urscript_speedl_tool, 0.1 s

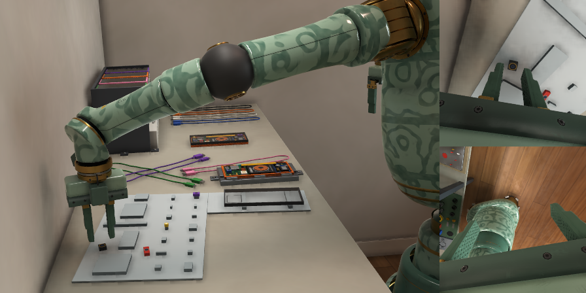R 474 395 1565, 1 100 -1, 76 0 65, 110. L -250 484 965, 0 100 0, 94 0 35, 29. Base. Camera 1285, -1 31 95, 100 3 0

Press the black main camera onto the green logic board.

speedl(in_tool([0.000, 0.000, 0.000, 0.00, 0.00, 0.00]), a=5) # right
rq_move(0) # right
speedl(in_tool([0.002, -0.001, 0.046, 0.00, 0.00, 0.00]), a=5) # left
rq_move(196) # left
set_base([0.000, 0.000, 0.00])
